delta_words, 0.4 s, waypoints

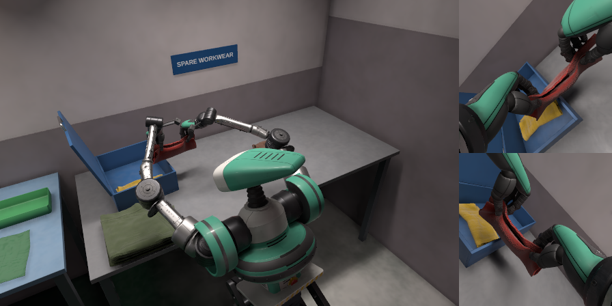R -250 766 1308, -22 97 14, -81 -26 53, 3, tips 16 40 124, 21 59 126, 4 58 125, -13 52 121, -28 54 109. L -366 767 1241, -1 100 2, 34 2 -94, 1, tips 15 -40 124, 18 -58 126, 4 -55 125, -12 -51 122, -28 -53 109. Base. Camera 1003, -2 55 84, 100 4 0

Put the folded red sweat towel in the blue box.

R right 0 tipaway 0 close 3t504530485i499482492m501491496r500501500l500500500 L right 0 close 1t504471485i501519492m501508497r500500500l500500500 B512613500
